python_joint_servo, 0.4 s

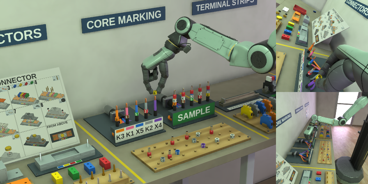R joints -3 34 70 29 -80 -47, 731 151 165, -3 3 -100, 62 79 0, 1, tips 20 42 148, 22 70 150, 8 54 76, -13 52 68. Torso joints 761. Base. Camera -478 1261 804, 71 -60 -37, -65 -76 -3
arm.servo_j([-0.059, 0.592, 1.214, 0.506, -1.391, -0.817])
arm.gripper.move(0.001)
arm.move_thumb(0.020, 0.042, 0.148)
arm.move_index(0.022, 0.070, 0.150)
arm.move_middle(0.008, 0.054, 0.076)
arm.move_ring(-0.013, 0.052, 0.068)
torso.move(0.761)
base.move(0.000, 0.000, 0.000)

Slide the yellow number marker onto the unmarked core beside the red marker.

arm.servo_j([-0.051, 0.584, 1.121, 0.546, -1.309, -0.912])
arm.gripper.move(0.000)
arm.move_thumb(0.021, 0.057, 0.143)
arm.move_index(0.024, 0.056, 0.145)
